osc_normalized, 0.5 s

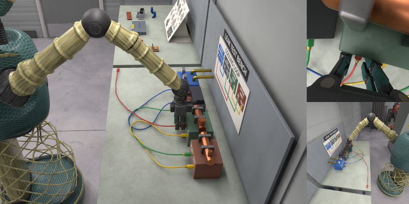R 824 -416 908, 5 -1 -100, -26 -97 -1, 33. Base. Camera 336 -1465 1938, 25 75 -61, 95 -30 1

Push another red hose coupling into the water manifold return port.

[-0.119, 0.198, 0.242, 0.003, 0.002, 0.092, 0.33, 0.000, 0.000, 0.000]
